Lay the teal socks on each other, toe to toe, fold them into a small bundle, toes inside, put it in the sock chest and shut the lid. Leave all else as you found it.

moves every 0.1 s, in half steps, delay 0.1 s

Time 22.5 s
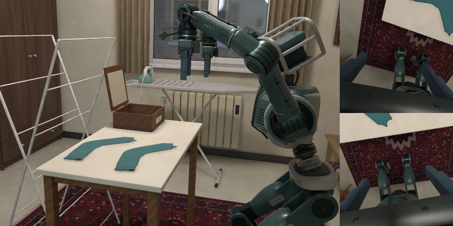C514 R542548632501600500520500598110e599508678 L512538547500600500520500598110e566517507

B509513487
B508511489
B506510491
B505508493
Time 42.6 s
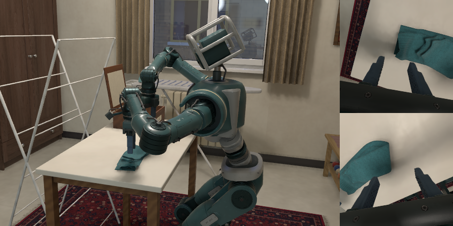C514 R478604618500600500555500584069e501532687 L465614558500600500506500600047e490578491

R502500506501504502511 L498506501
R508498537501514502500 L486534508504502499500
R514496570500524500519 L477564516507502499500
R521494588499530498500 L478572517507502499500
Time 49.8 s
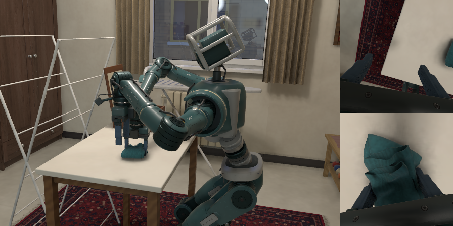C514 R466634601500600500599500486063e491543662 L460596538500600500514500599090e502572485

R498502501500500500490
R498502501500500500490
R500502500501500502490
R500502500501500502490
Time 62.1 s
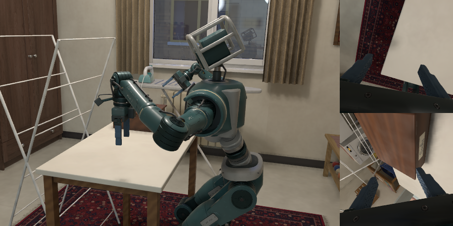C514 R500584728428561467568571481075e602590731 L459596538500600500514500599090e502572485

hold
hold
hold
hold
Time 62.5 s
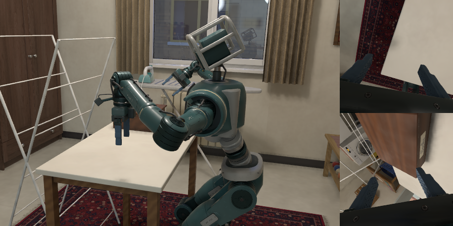C514 R500584728428561467568571481075e602590732 L459596538500600500514500599090e502572485

hold
hold
hold
hold
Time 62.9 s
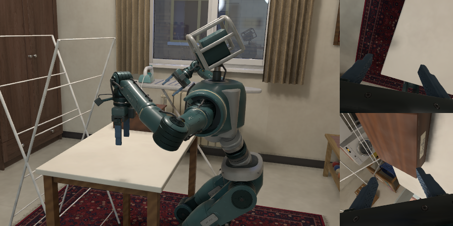C514 R500584728428561468568571482075e602590731 L459596538500600500514500599090e502572485

done
